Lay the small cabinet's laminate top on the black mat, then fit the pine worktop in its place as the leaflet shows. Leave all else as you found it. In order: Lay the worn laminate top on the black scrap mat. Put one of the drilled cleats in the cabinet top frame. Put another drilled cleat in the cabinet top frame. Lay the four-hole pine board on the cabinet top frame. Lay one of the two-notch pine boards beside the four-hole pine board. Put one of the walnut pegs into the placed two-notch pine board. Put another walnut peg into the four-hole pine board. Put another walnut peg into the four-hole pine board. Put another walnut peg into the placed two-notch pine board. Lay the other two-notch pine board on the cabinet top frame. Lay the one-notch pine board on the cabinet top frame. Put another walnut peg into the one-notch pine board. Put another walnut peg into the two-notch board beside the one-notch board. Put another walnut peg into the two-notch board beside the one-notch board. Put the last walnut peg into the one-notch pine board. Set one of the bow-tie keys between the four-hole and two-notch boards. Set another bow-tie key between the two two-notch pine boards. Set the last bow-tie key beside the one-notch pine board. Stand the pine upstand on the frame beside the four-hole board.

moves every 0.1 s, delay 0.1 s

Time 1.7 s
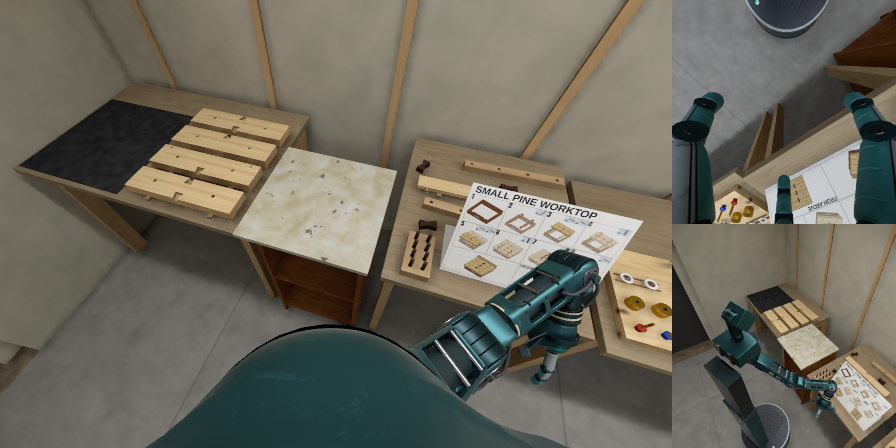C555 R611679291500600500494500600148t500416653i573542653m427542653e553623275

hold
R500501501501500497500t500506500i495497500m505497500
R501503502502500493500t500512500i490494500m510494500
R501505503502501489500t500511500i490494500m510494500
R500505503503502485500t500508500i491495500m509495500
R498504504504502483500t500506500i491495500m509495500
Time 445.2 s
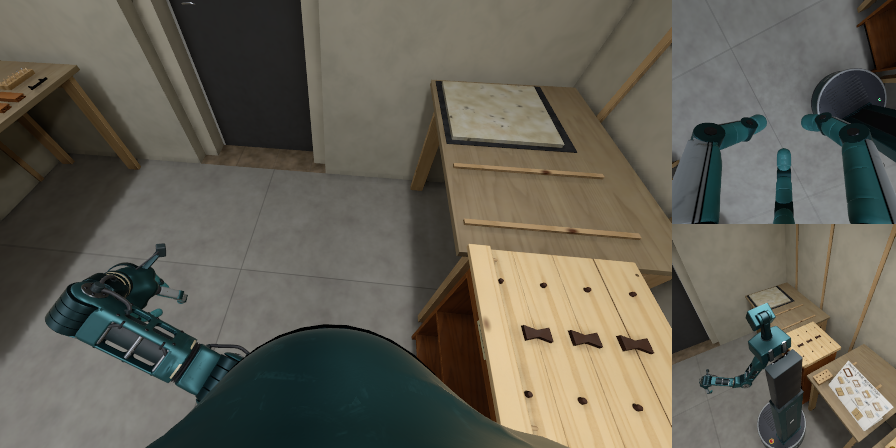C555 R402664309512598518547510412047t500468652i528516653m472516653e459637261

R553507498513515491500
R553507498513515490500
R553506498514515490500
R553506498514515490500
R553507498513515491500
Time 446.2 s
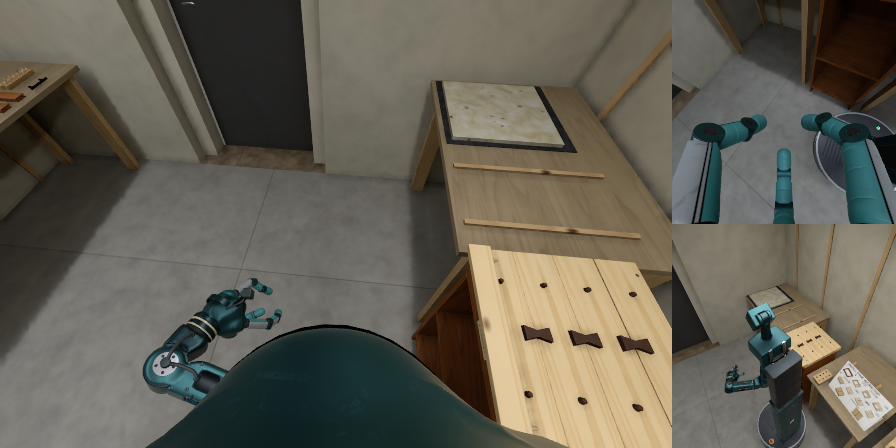C555 R461670308558570542504549413048t500468652i528516653m472516653e490648247

R552506498514514491500
R552506498514514491500
R552506498513514491500
R552505497513514492500
R553505497514514492500
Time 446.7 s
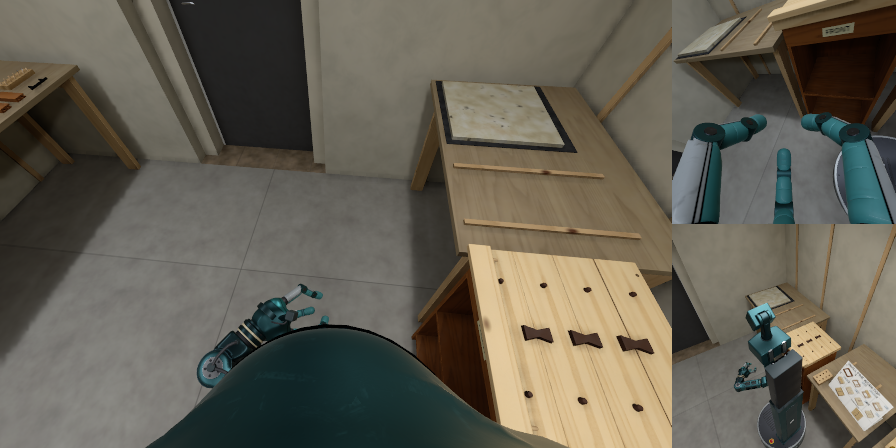C555 R491673307578549539492570429048t500468652i528516653m472516653e503649242

R553505497514513492500
R552505496513513492500
R552504496513513492500
R552504496513513492500
R552504495513513492500
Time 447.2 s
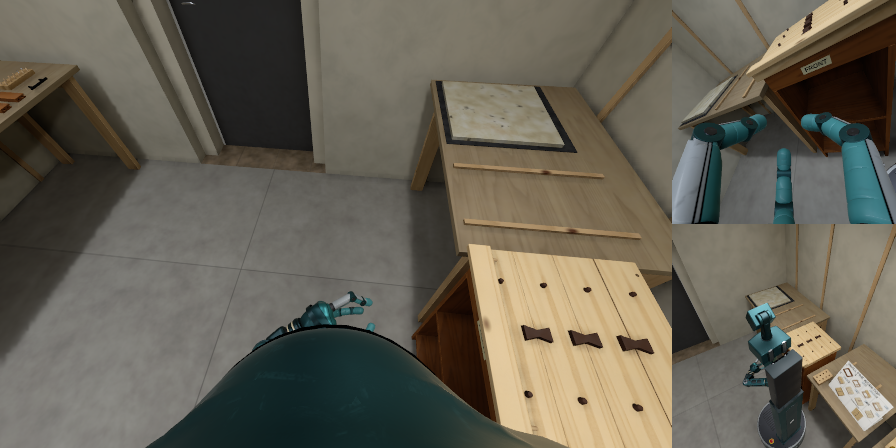C555 R521675305592527527488587452047t500468652i528516653m472516653e506648236

R553504495513513492500
R553503496513512493500
R553503496513512493500
R553503496513512493500
R552502496512511494500
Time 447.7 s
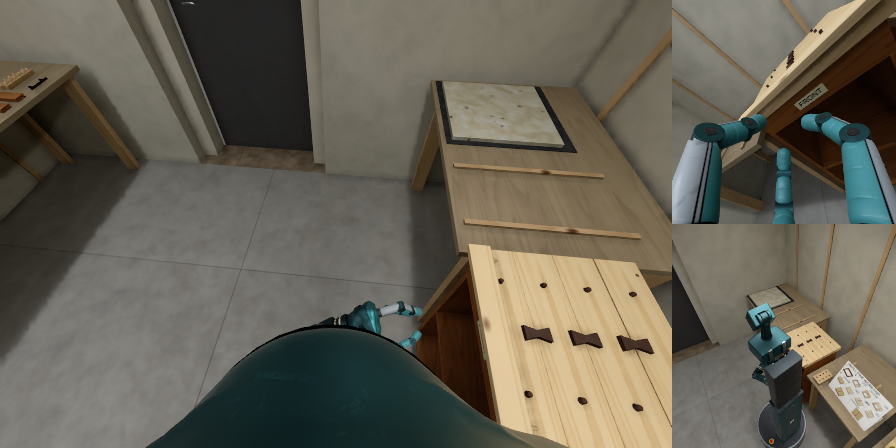C555 R550676301599509508493597477047t500468652i528516653m472516653e500649240

R550501496511510495500
R546500496511509496500
R534499497508507497500
R521499498505505498500
R512500499503503499500
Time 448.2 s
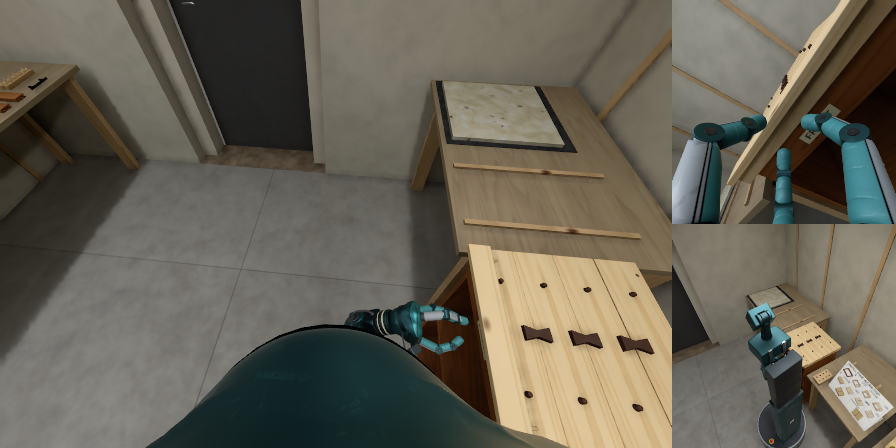C555 R575676298600500492500600497047t500468652i528516653m472516653e504648257

R507500500502502500500
hold
hold
hold
R510500500500501500500
